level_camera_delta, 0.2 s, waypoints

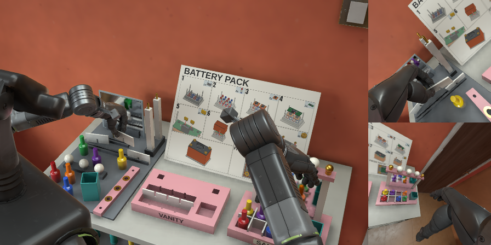R 202 696 711, 0 100 -1, 85 0 53, 96, tips 15 -12 123, 21 106 124, 4 106 125, -13 107 122, -28 104 102. L -219 925 1201, 4 100 6, -55 7 -83, 0, tips 15 -38 124, 23 -52 125, 6 -53 125, -9 -41 57, -21 -41 52. Camera 1039, 0 59 80, 100 1 0

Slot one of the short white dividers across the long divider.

L516485477500520500501t502488496i499507497m500506497r499499499l500500499
